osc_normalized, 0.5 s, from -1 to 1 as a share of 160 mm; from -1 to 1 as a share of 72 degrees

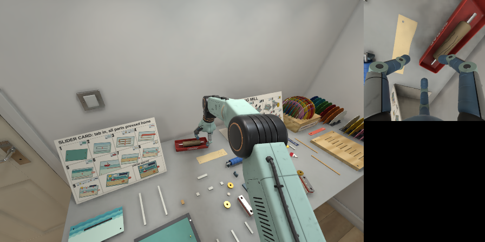R 636 7 89, 5 1 -100, 99 13 5, 66, tips 0 -42 147, 35 21 147, -35 20 147. Base. Camera 61 201 669, 79 -8 -60, -10 -100 0

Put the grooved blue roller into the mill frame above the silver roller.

[-0.360, -0.593, -0.005, -0.004, 0.016, 0.076, 0.06, 0.000, 0.000, 0.000, 0.000, 0.000, 0.000, 0.000, 0.000, 0.000, 0.000, 0.000, 0.000]
